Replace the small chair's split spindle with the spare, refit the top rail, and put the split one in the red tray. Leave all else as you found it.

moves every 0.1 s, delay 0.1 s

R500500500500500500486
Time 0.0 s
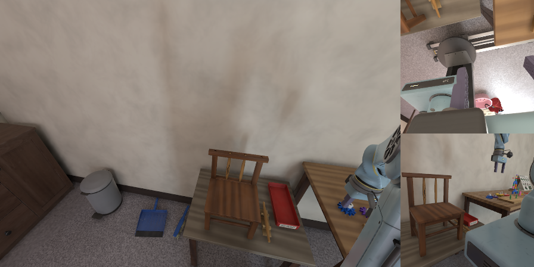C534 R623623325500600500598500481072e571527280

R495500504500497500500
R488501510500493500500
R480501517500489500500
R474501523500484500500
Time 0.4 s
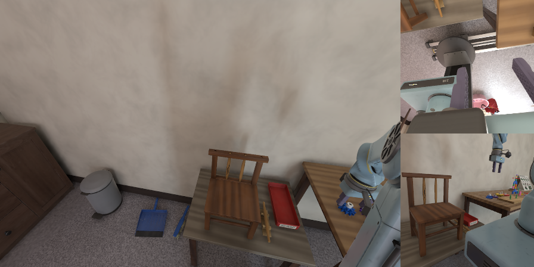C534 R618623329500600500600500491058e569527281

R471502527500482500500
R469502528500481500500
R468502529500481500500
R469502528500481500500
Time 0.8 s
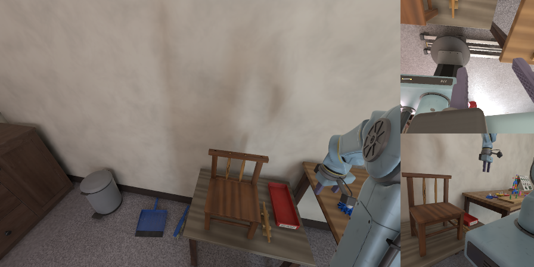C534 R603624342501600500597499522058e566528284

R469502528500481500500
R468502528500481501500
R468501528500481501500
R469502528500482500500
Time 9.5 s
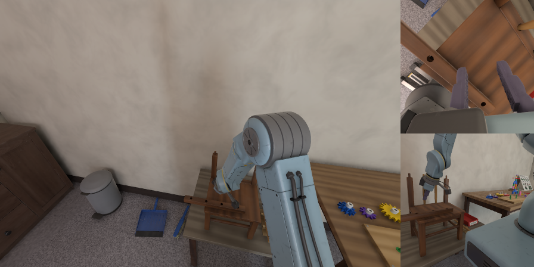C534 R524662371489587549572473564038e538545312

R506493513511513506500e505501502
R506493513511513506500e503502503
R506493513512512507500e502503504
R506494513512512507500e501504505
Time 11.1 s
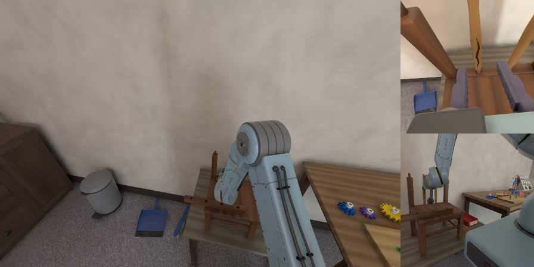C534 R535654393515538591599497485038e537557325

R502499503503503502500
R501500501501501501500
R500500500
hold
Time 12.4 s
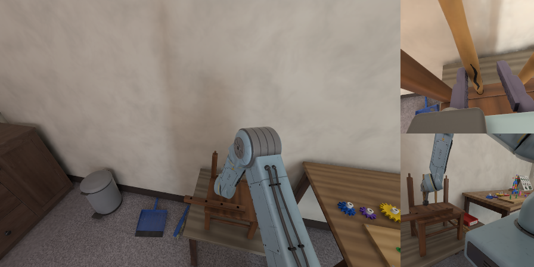C534 R538658404518534592598500481038e538565331

R500500500500500500462
hold
R500500500
hold
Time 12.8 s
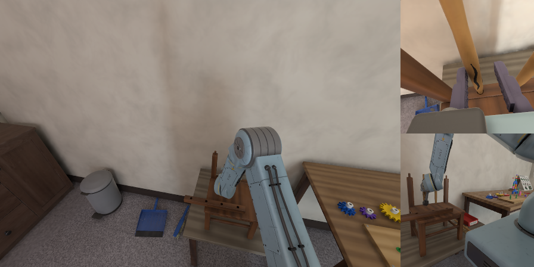C534 R538658404518534592598500481024e538565331

hold
hold
hold
hold
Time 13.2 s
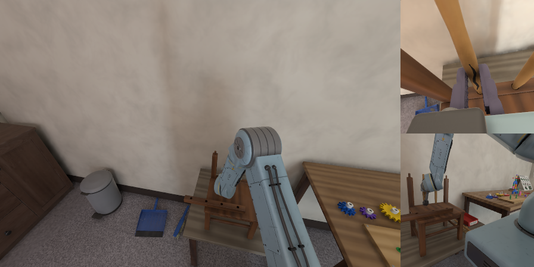C534 R538658404518534592598500481015e538565331

R500488500
R500476500
R500465499
R502462496500500500500
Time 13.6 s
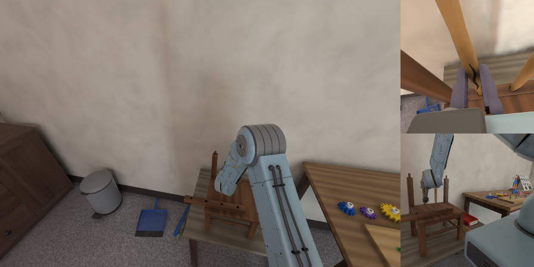C534 R538650404518535592598500481015e539558326

R507468482495500501500
R514481467489500502500
R518491459485499503500
R519497457483499505500
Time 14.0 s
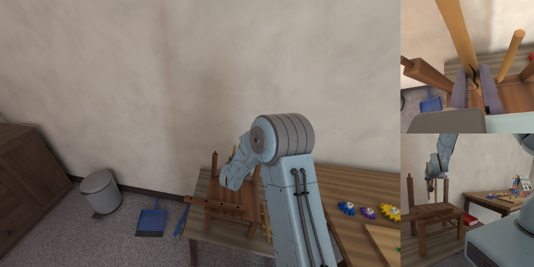C534 R544640390516550585598500481015e544544312

R518504463482498506500
R517508468481497506500
R516511472482497506500
R514511475482497507500
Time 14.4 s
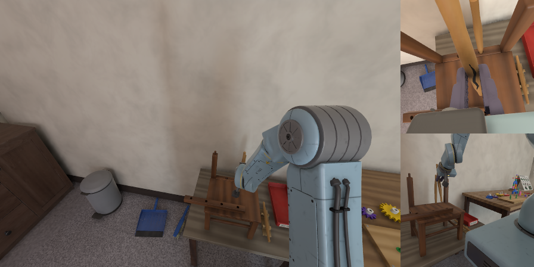C534 R551643378509569571599504484015e553536302

R513512477482497507500
R514513478482497507500
R513513480482497508500
R512513481483498508500
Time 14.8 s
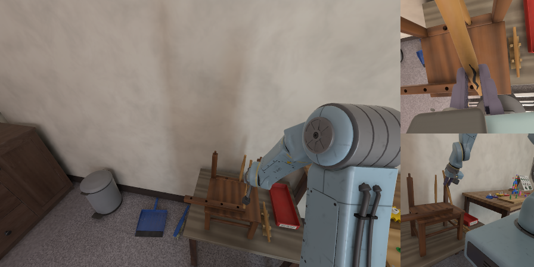C534 R557648368498586550598511486015e562535300

R510515483482499507500
R509516485482499506500
R508518488482499504500
R507519490481500503500
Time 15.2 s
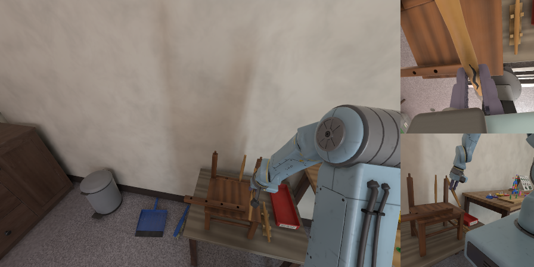C534 R561655361489596526598515484015e567538304

R504520494481501501500
R503520496481500499500
R502521497481500498500
R502522499481500498500
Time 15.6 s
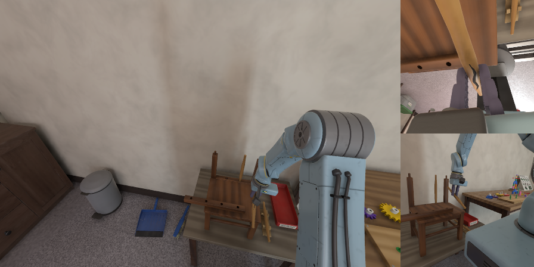C534 R563664359490599497598509480015e562546315

R502522500482499498500e486528531
R501522501482499498500e487530530
R500524500485499498500
R501526500489499499500
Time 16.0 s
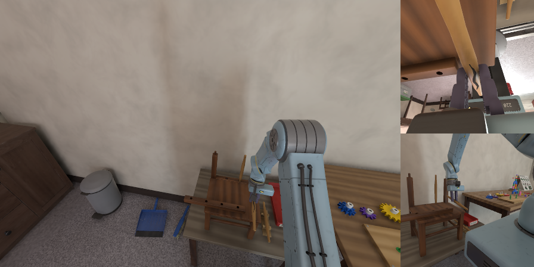C534 R563674359493596471598501480015e557559328

R500523500494499500500
R500518500
R500511500
hold
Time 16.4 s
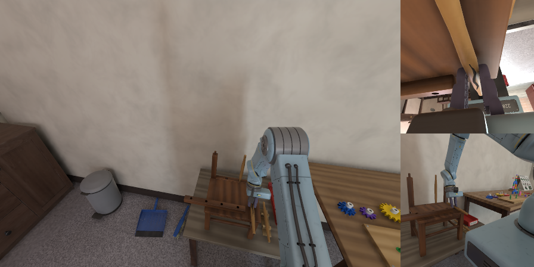C534 R563682359494594466598500481015e557566333

hold
R500500500501500500512
hold
hold
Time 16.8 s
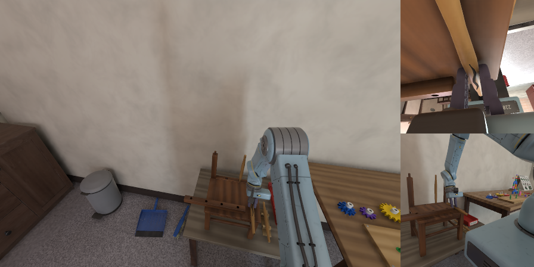C534 R563682359494594467598500481022e557566333

hold
hold
hold
R499488500500500500509
R501477500
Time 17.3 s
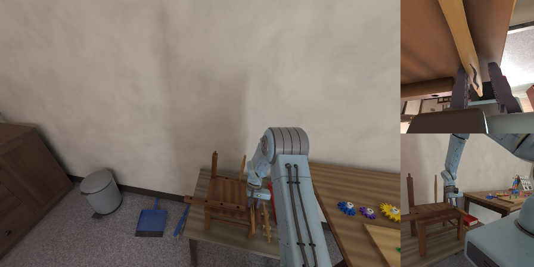C534 R563680359494594467598500481034e557564332

R517477499500500501500
R535483497500500503500
R547490495500499504500
R551496495501499503500
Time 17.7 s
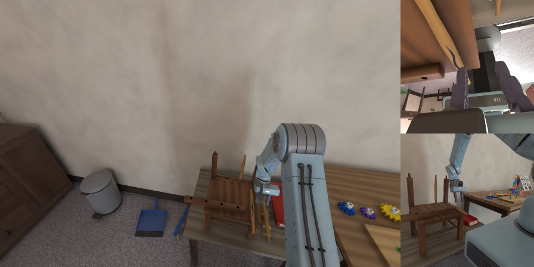C534 R576672358491594467598503481036e566560328

R551507497501499503500
R549517499500499503500
R541530503500500502500
R530540507501500501500
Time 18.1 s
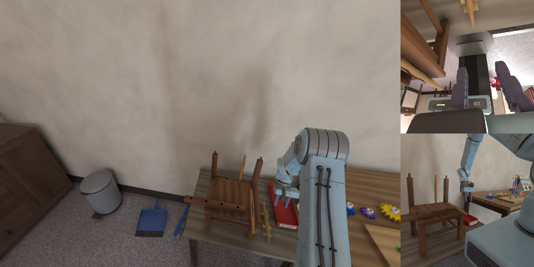C534 R597679358487594467598507482036e581568330

R519547510
R512551511500500500500
R508551511
R507548511
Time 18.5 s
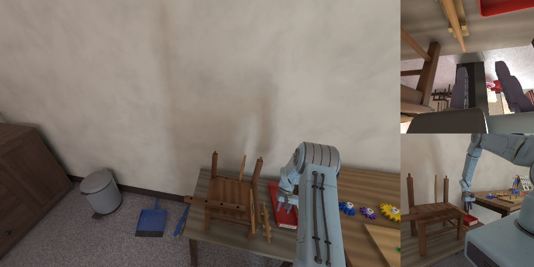C534 R604701363486593467598508483036e588587338

R505537509
R503526506
R502513503
hold
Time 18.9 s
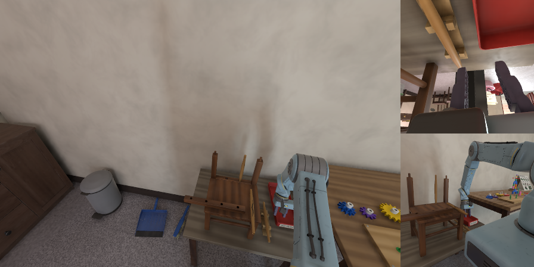C534 R605713366487594467598508483036e590599341

hold
hold
R490506502500500501493
R479513505500501501500
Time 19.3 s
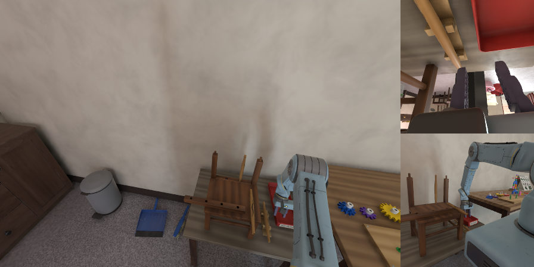C534 R604714366486594468598508483036e589599341

R473523507500501501500
R474528507501501501500
R484529504
R496523501
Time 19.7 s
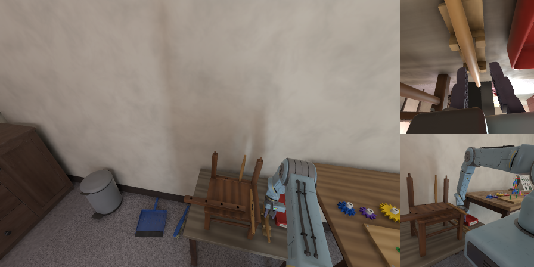C534 R594726368485594468598510481029e585608345

R501514500
hold
hold
hold
hold
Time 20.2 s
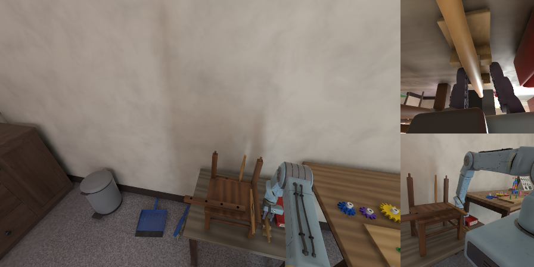C534 R594728368485594468598510481029e585611345

R500500500500500500471
hold
hold
hold
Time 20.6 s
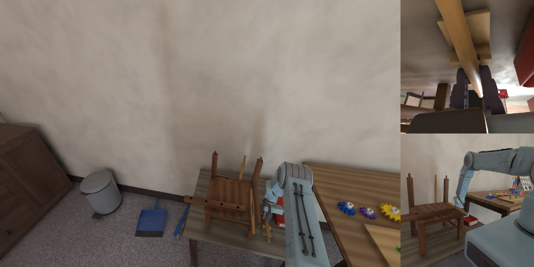C534 R594728368485594468598510481015e585611345

hold
hold
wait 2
R502487500
R503473499
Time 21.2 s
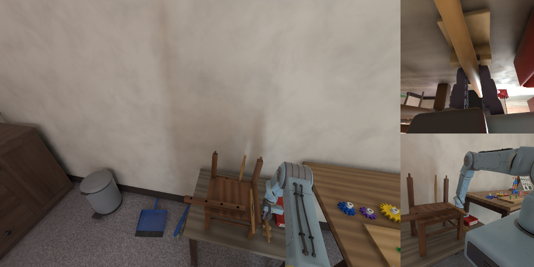C534 R594728368484594468598510481015e585610345

R505459499503500498500
R505452499506499495500
R506447498508499493500
R506446498509499493500
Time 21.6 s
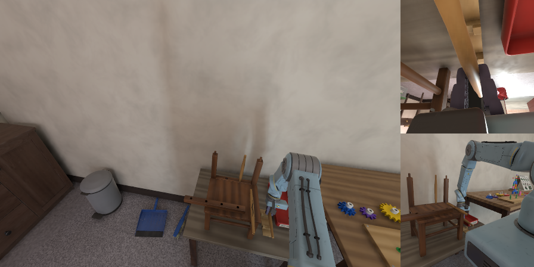C534 R596709368489596475598506482015e583588340

R505445499511500492500
R502446499513500491500
R499445501514500491500
R496446502515501492500
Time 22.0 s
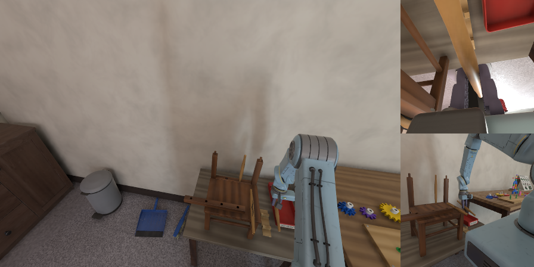C534 R598685367502600493598497483015e576564329

R493449503516501492500
R490451503518501493500
R485458505518501494500
R480464507518501495500
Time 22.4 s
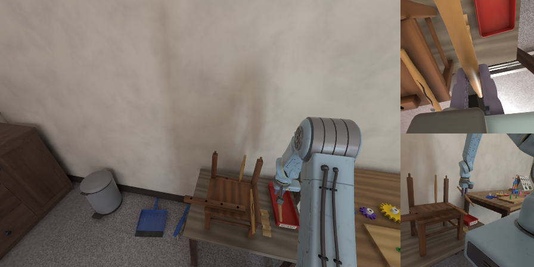C534 R593661369514597522597491479015e566546314

R473469509518501497500
R470474509519500497500
R464479511519499498500
R459484512519499498500
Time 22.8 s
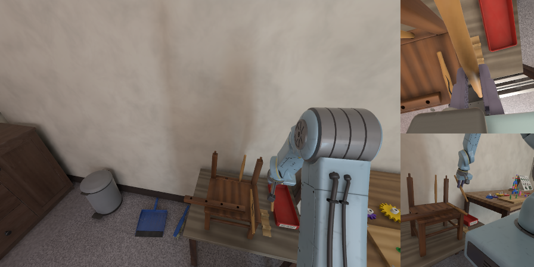C534 R582650372517588545597493477015e556538305

R457487513519499498500
R455489513519499498500
R454489514519498498500e473503501
R454490513519498498500
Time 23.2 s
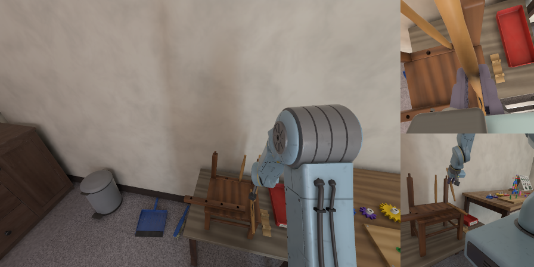C534 R560644378518568571597497477015e543538303

R456491515519498498500
R457494519519498497500
R465502527517498497500
R473510533516499497500
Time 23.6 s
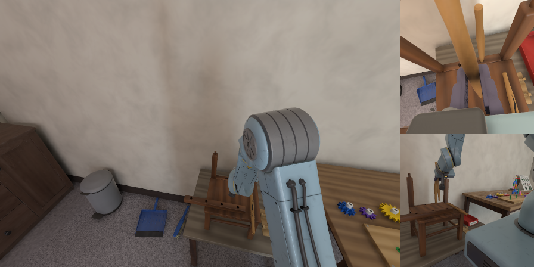C534 R543641385518549585598500479015e530544309

R484513531512499498500
R492511523507499498500
R498506513503500499500
R499502504501500500500
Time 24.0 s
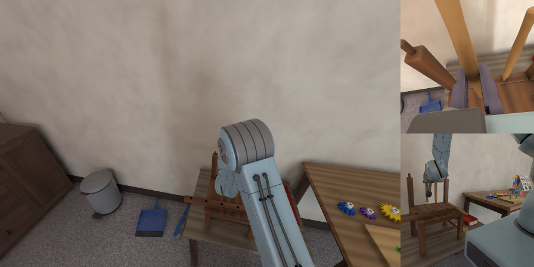C534 R537646397518535592598500481015e524554317

R500500500
hold
hold
hold
